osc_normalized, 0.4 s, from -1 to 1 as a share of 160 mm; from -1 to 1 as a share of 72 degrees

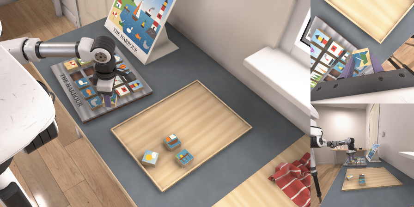R 548 94 90, 0 -1 -100, -75 -66 1, 44. Base. Camera 100 -552 982, 47 44 -76, 71 -71 3

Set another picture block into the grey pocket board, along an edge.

[0.053, 0.713, -0.015, 0.006, -0.004, -0.371, 0.38, 0.000, 0.000, 0.000]
